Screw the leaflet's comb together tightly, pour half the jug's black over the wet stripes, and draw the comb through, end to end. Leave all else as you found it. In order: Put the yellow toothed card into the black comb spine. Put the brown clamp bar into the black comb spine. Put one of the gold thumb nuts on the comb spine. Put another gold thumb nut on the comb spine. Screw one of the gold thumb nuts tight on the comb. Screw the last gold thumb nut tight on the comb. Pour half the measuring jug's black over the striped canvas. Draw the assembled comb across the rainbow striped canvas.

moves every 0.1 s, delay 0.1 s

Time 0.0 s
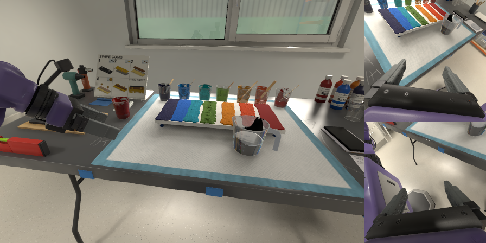C528 R548561265450568554577507563094e625566182 L455554351565562543558496419094e381585291 E526528

hold
R500498500 L500498500
R500495500e500495500 L500495500e500495500
R500489500e500489500 L500489500e500489500
R500483500e500482500 L500483500e500482499
R500477500e500476500 L500477500e500477500
R500471500e500472500 L500471500e500472501
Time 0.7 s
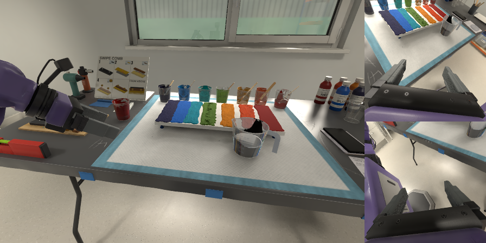C528 R548561265450568554577507563094e625566183 L455553351565562543558496419094e381585291 E526528

R500468500e500470502 L500467500e501469502
R500468500e500470502 L500467500e501469502
R500469500e500470501 L500469500e500470501
R500470500e500471500 L500471500e500471500
R500471500e500472500 L500472500e500472500
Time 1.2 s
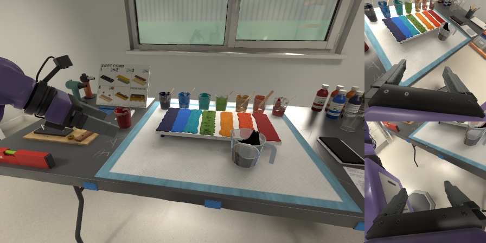C528 R548560265450568554577507563094e625565183 L455552351565562543558496419094e381584292 E526528

R500474500e500474500 L500473500e500474500
R500475500e500475499 L500475500e500475500
R500476500e500476499 L500476500e500476500
R500476499e500476500 L500476500e500476500
R500475499e500475500 L500475500e500475499
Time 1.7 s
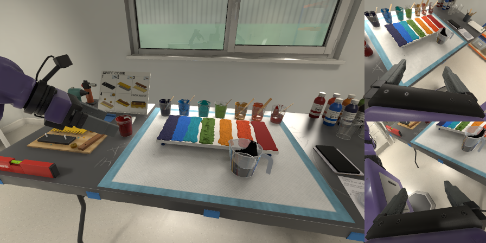C528 R548559265450568554577507563094e625565183 L455552351565562543558496419094e381584292 E526528

R500474500e500474500 L500474500e500474499
R500475500e500474500 L500475499e500475499
R500473500e500473500 L500473499e500474500
R500473500e500473500 L500472500e500472500
R500472500e500473500 L500472500e500472500
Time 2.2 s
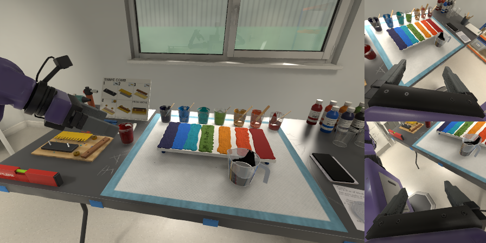C528 R548560265450568554577507563094e625565183 L455552351565562543558496419094e381584292 E526528

R500474500e500474500 L500474500e500474500
R500474500e500474500 L500475500e500475500
R500475500e500474499 L500475500e500475500
R500477500e500475499 L500477500e500476499
R500481500e500478498 L500480500e499479497
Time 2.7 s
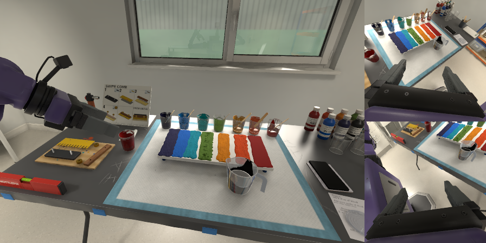C528 R548559265450568554577506563094e625565183 L455552351565562543558496419094e381584292 E526528

R500487500e500485498 L500486500e500485498
Le499492498
R500497500
hold
hold
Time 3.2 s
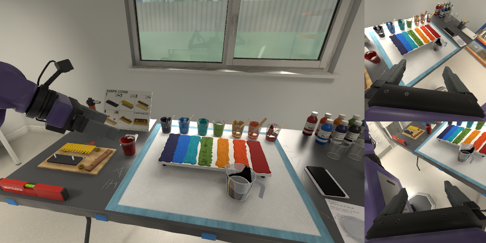C528 R548561265450568554577507563094e625566182 L455554351565562543558496419094e381585291 E526528

hold
hold
B500500504
B500500510
B500500518
B500500525
